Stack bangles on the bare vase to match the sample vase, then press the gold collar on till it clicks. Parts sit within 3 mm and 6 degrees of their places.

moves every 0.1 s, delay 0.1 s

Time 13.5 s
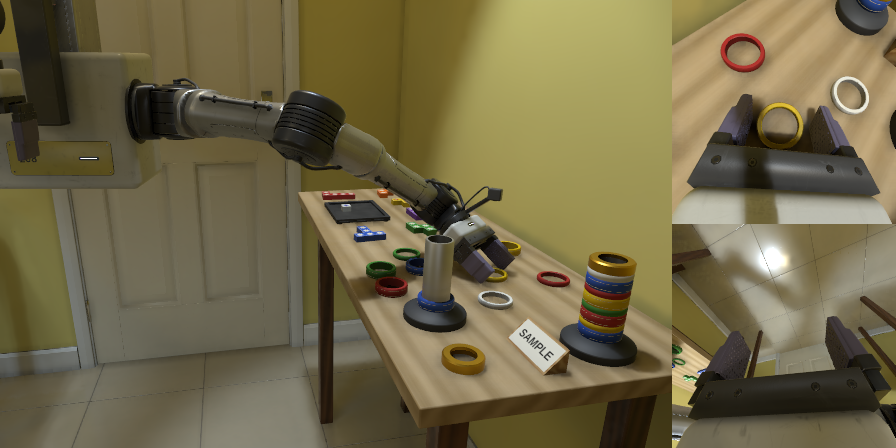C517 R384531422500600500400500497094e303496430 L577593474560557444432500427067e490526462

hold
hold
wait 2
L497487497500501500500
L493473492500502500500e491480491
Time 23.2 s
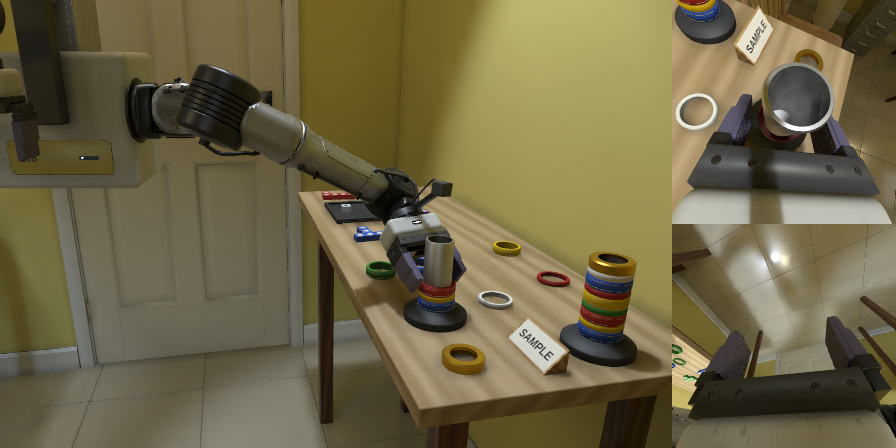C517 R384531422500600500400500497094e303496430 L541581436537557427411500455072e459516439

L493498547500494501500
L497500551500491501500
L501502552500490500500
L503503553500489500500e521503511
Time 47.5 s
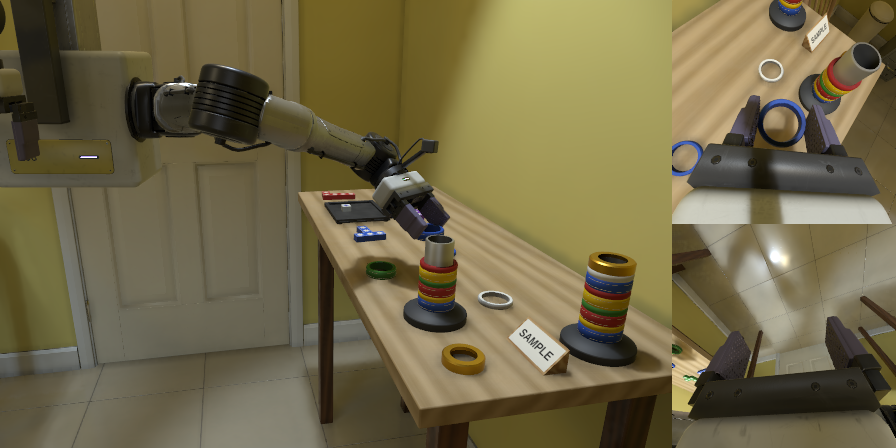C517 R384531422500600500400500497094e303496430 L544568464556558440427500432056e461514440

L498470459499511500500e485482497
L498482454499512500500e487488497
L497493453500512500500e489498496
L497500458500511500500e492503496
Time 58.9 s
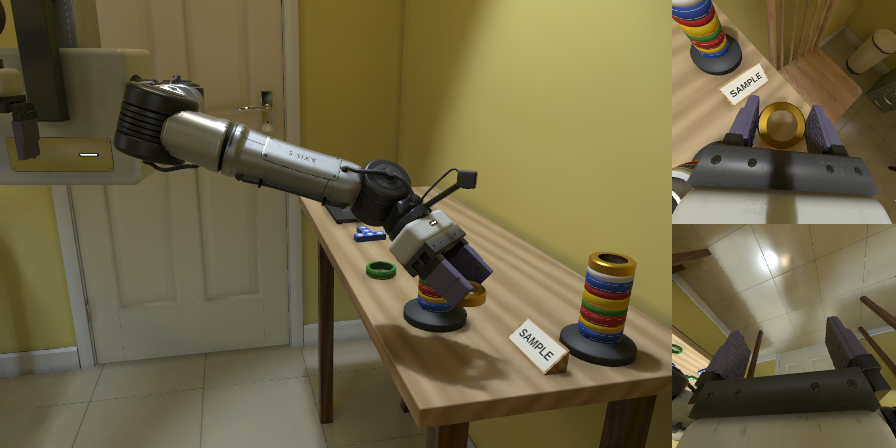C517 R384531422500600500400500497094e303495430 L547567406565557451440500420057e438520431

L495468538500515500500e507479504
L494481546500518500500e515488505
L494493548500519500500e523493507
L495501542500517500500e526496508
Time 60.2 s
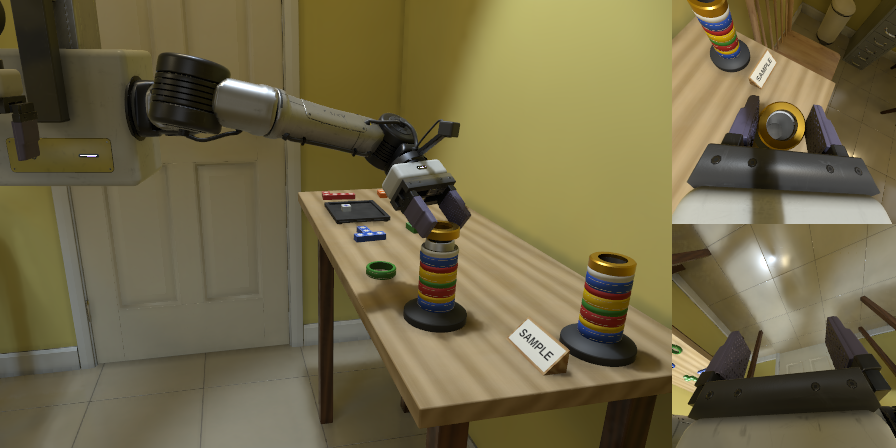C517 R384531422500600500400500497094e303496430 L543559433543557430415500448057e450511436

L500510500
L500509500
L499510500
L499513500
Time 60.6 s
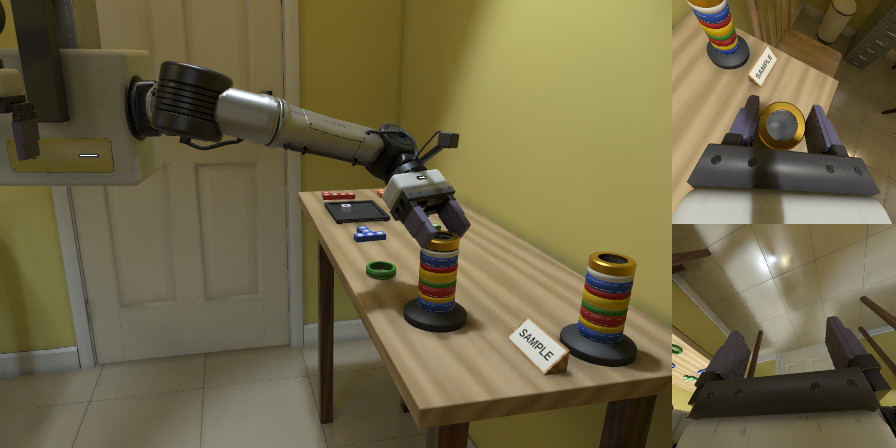C517 R384531422500600500400500497094e303496430 L543562433543557430415500448057e450514435

hold
hold
hold
L498508501
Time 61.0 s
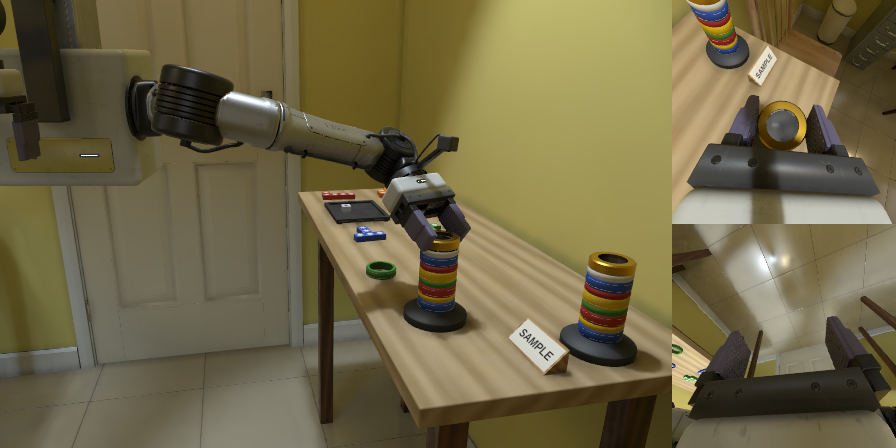C517 R384531422500600500400500497094e303496430 L543563433543556430415500448057e450515435

L498509501
L498510501
L498512501
hold
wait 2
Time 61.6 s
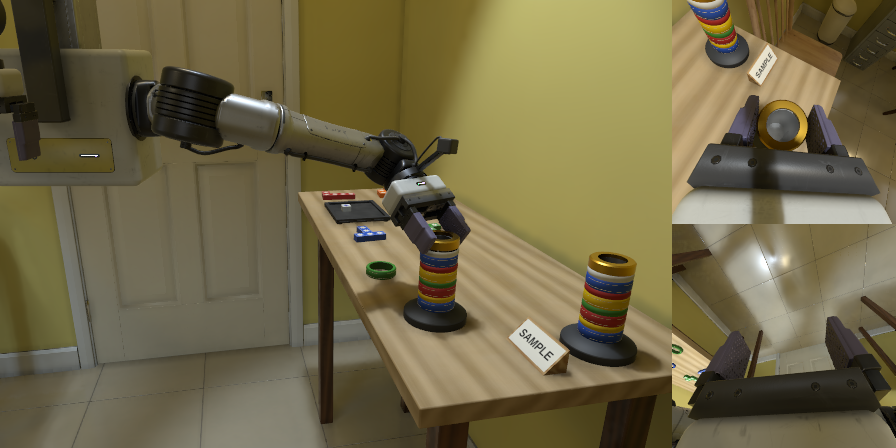C517 R384531422500600500400500497094e303496430 L543564433544556430415500447057e450515435

L498510501
L498511501
hold
hold
hold
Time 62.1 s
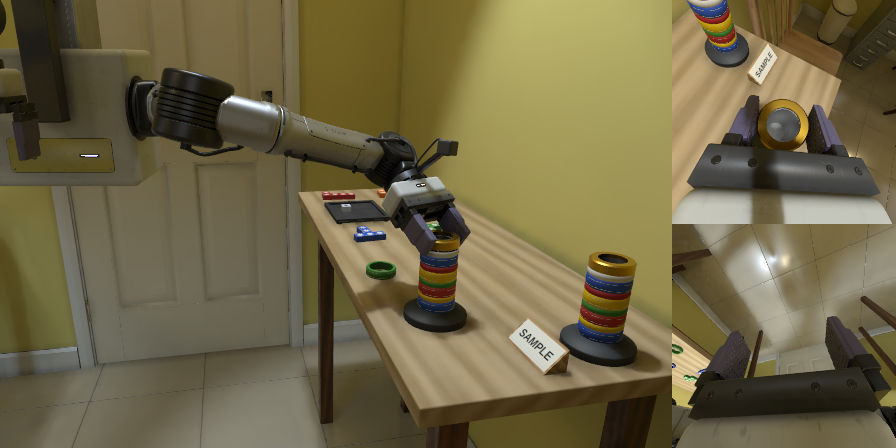C517 R384531422500600500400500497094e303496430 L543565433543556430415500447057e450516435

L498505501
L498502501501500501510
L498501501501500501508
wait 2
L500498500
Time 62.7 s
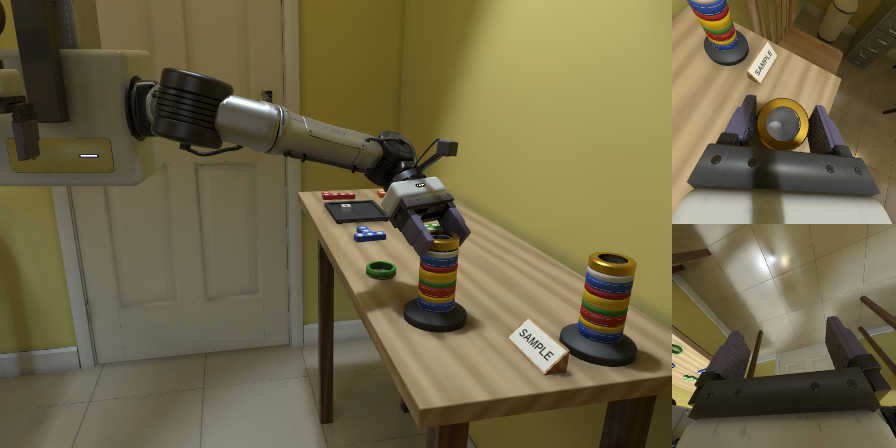C517 R384531422500600500400500497094e303496430 L542565433543557430415500447067e450516435

L500492501
L500485502e499488501
L500482502e498485501
L500483502
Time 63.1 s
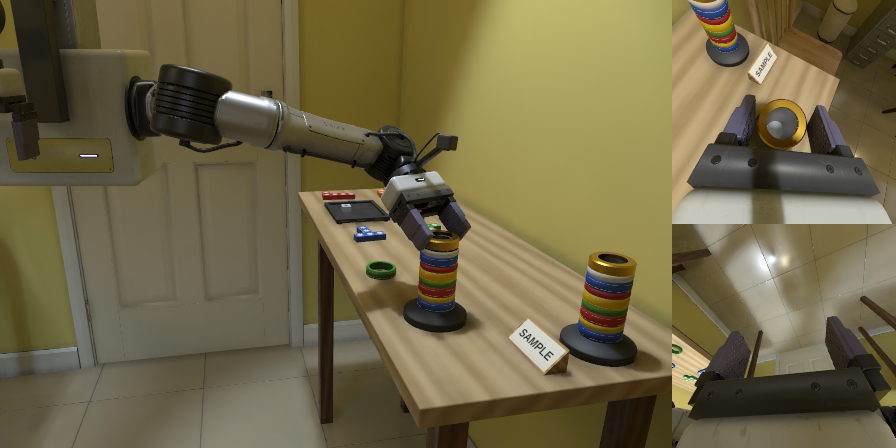C517 R384531422500600500400500497094e303496430 L542562433543557430415500448065e450513435

L500489501
hold
hold
L500500500500500500471
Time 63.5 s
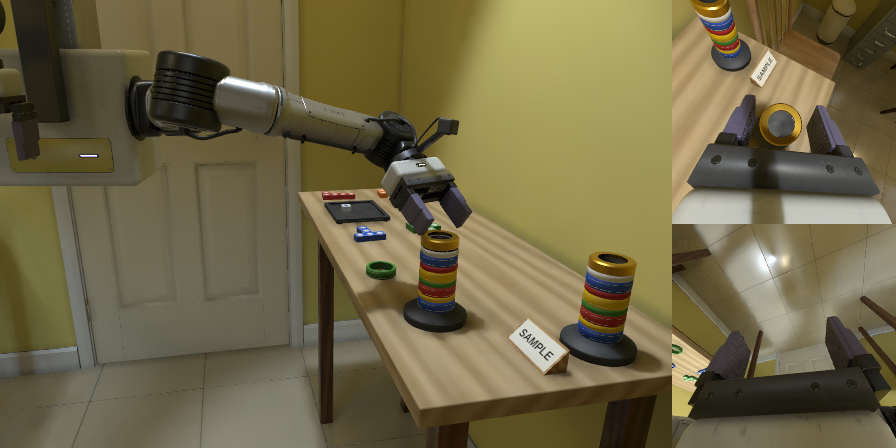C517 R384531422500600500400500497094e303496430 L542557434543557430415500447065e450510436

hold
hold
hold
hold
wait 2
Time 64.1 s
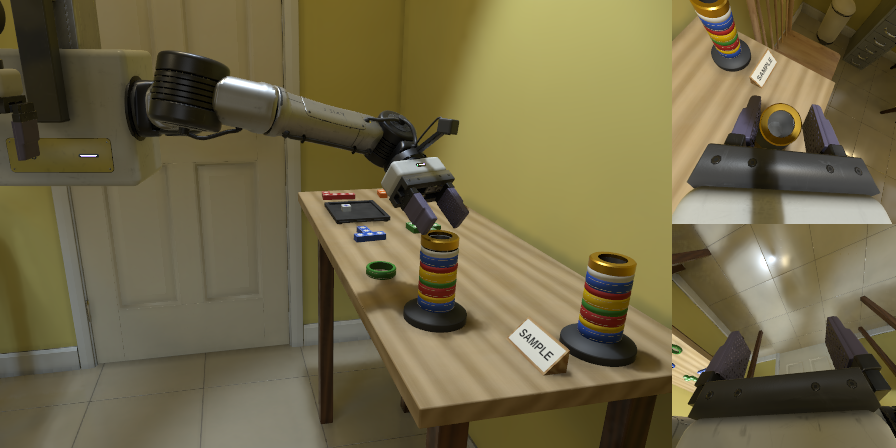C517 R384531422500600500400500497094e303496430 L542557434543557430415500447049e450510436

hold
hold
hold
L499504499
L499508499
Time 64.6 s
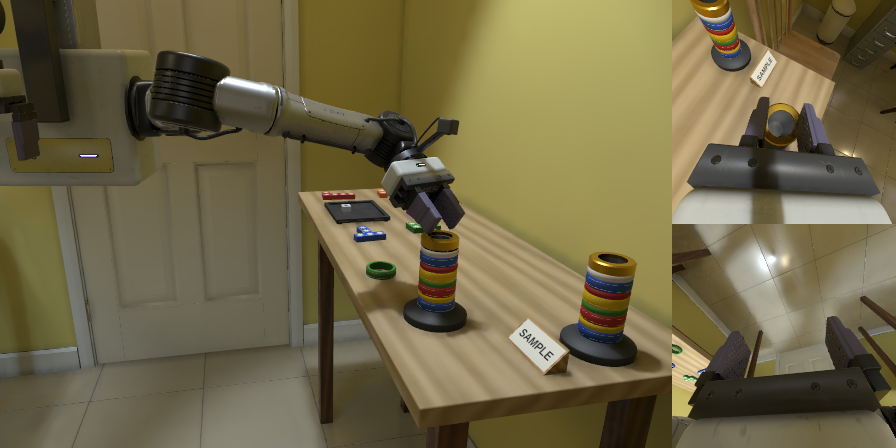C517 R384531422500600500400500497094e303496430 L542557434543557430415500447036e450510436

L499510500
L499509501
L498513501
L497515501
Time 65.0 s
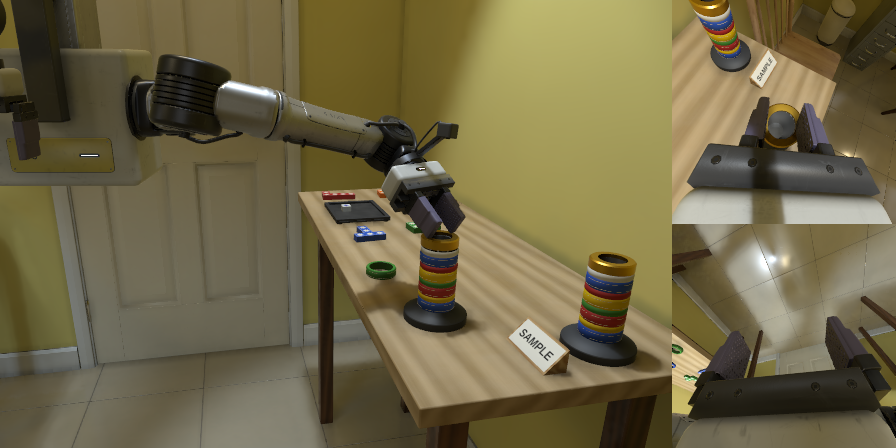C517 R385531421500600500400500497094e303496430 L543558434544556430415500447036e449511435

L496515501
L496515502
hold
hold
L497506501
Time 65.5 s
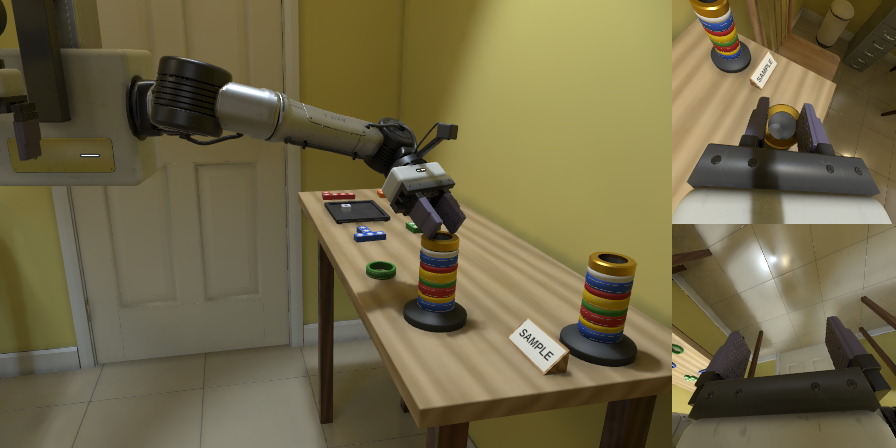C517 R385531421500600500400500497094e303496430 L543559433544555429415500447036e449512435

L497498501502500502531
L498496500502500501500
hold
hold
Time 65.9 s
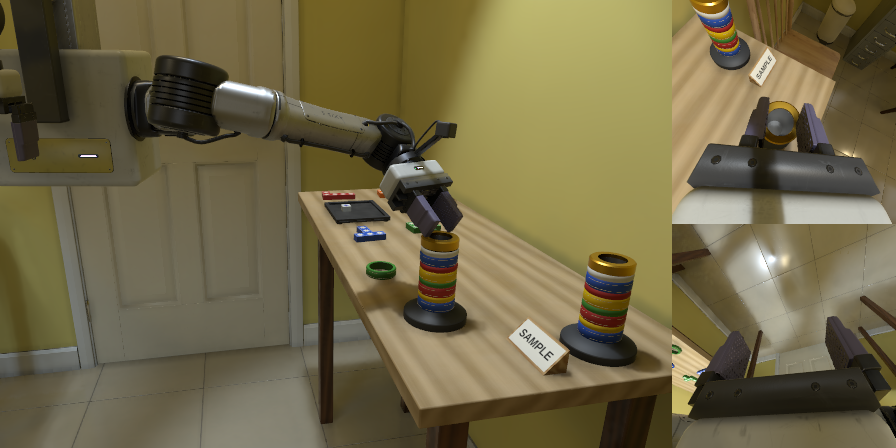C517 R384531422500600500400500497094e303496430 L542558434543557430415500447038e449511435

hold
hold
hold
hold
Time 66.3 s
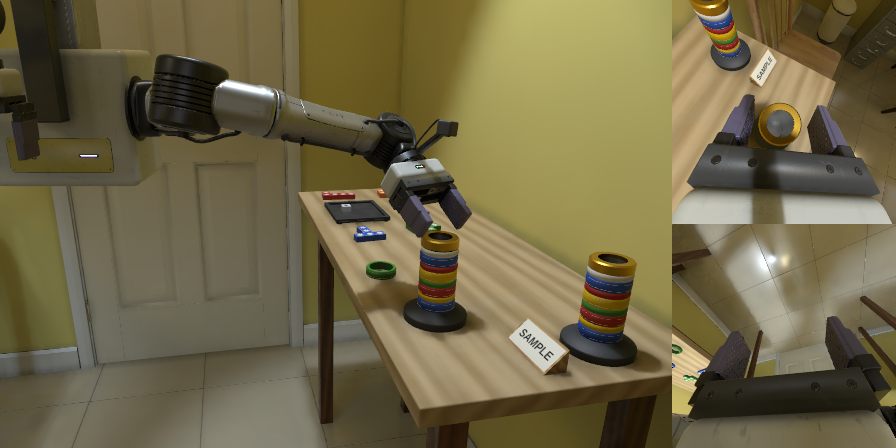C517 R384531422500600500400500497094e303496430 L542558434543558431415500447067e449511435

L500501500
L501509500
L501515499e502505500
L501512499
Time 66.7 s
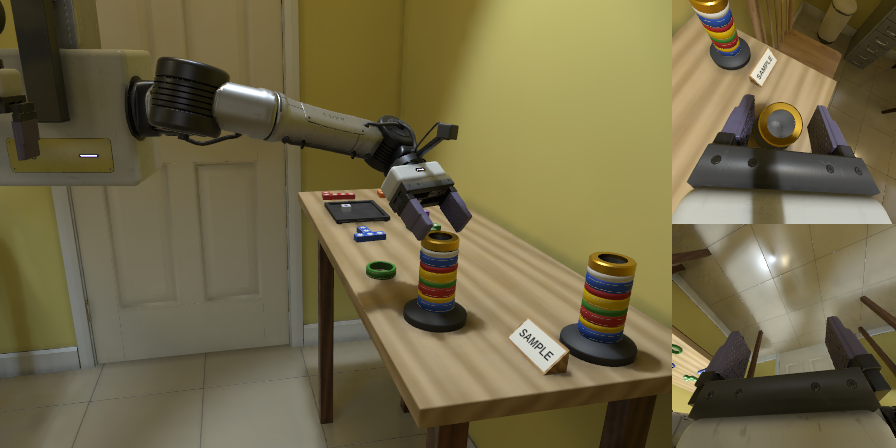C517 R384531422500600500400500497094e303496430 L542560434543558431415500447067e449512435

hold
L500501500
L500501500500500500484
hold
L500500500
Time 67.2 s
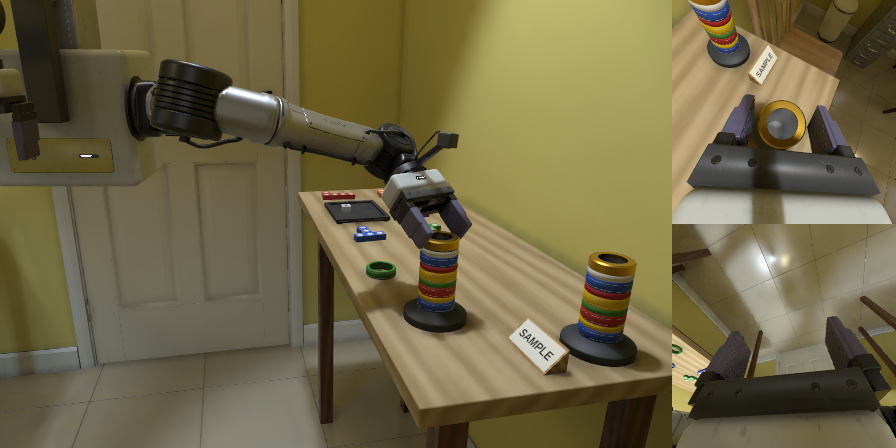C517 R384531422500600500400500497094e303496430 L543562433543558430415500447067e450513435

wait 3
L500500500500500500493
hold
hold
L500499500
L500498500
hold
hold
L500500500
hold
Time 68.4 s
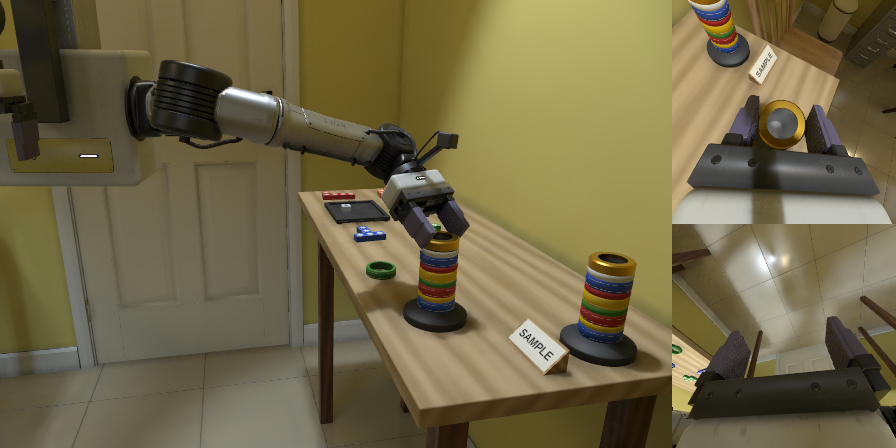C517 R384531422500600500400500497094e303496430 L543562433543558430415500447057e450513435

hold
hold
L500500500500500500515
hold
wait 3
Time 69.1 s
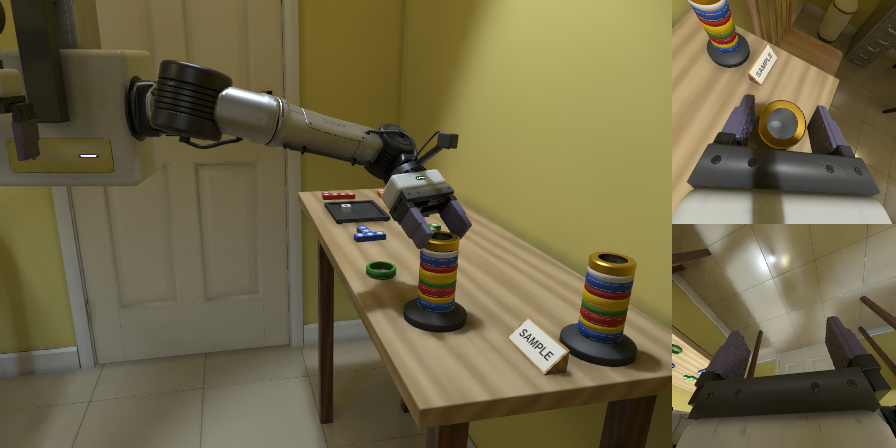C517 R384531422500600500400500497094e303496430 L543562433543558430415500447071e450513435

hold
L500495500
L499482502
L496471508
L489469520
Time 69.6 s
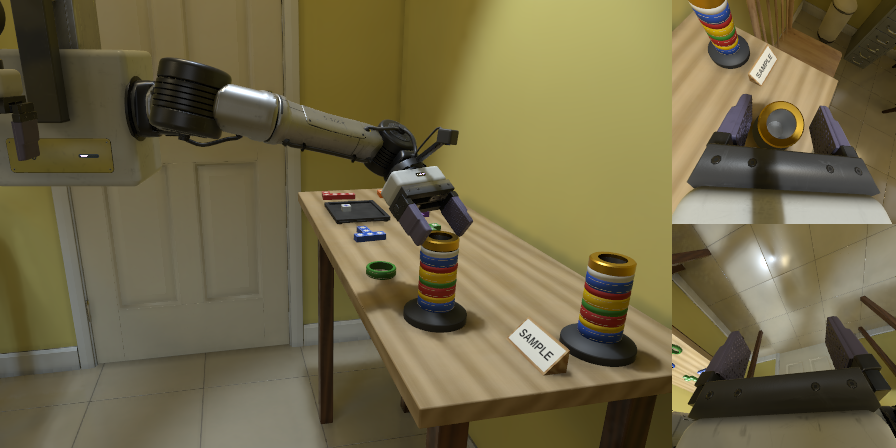C517 R384531422500600500400500497094e303496430 L542559434543558430415500448072e450511435

L481473530e493478502
L477477537
L477481538
L481485532
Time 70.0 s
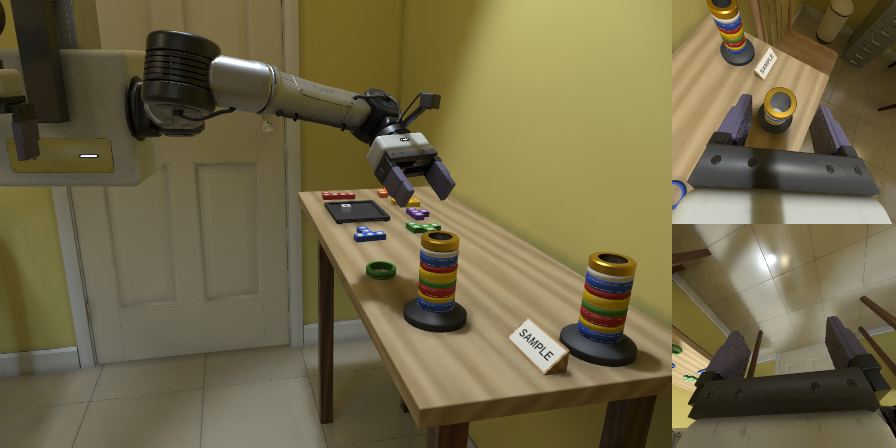C517 R384531422500600500400500497094e303496430 L536547445543557431415500447072e447503436

L486490523
L493495511
L498499503
hold
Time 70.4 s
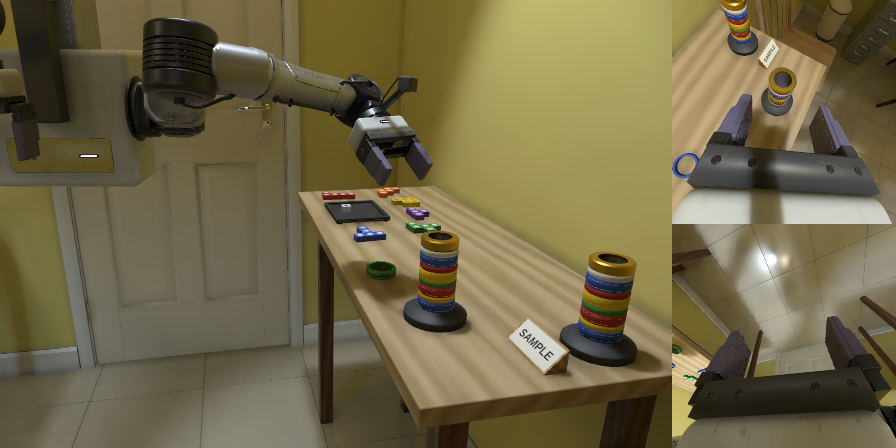C517 R384531422500600500400500497094e303496430 L529543455543557431415500447072e447500437

hold
hold
hold
hold
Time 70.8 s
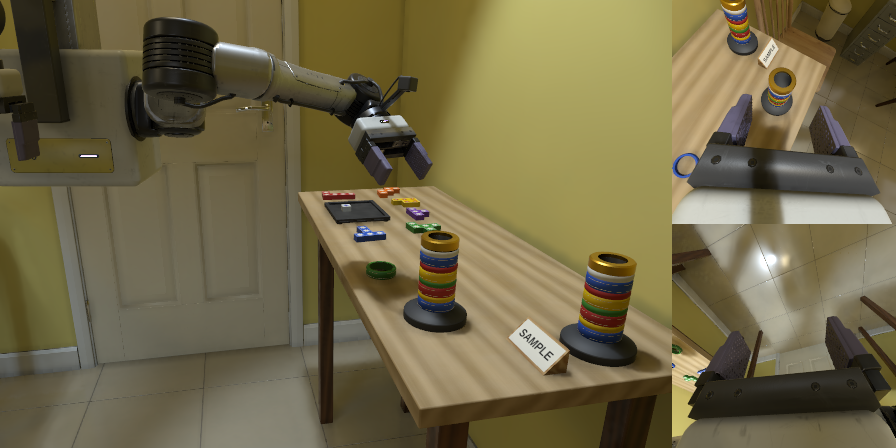C517 R384531422500600500400500497094e303496430 L529543455543558430415500447072e447500437

hold
hold
hold
hold
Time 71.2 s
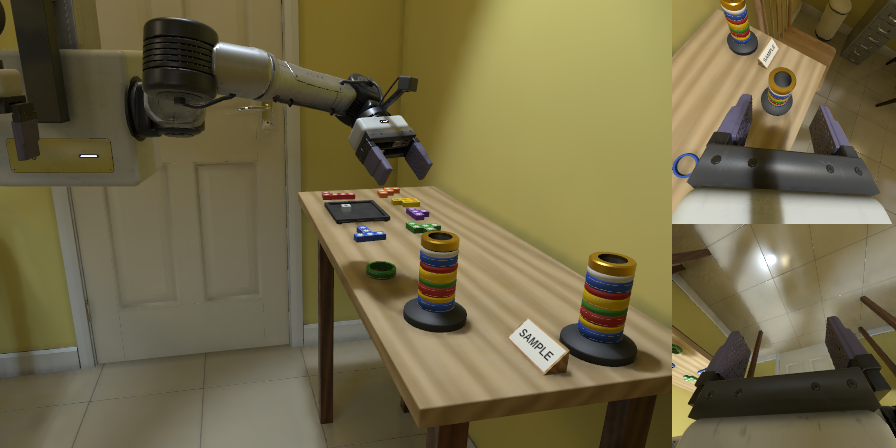C517 R384531422500600500400500497094e303496430 L529543454543558430415500447072e447500437

done
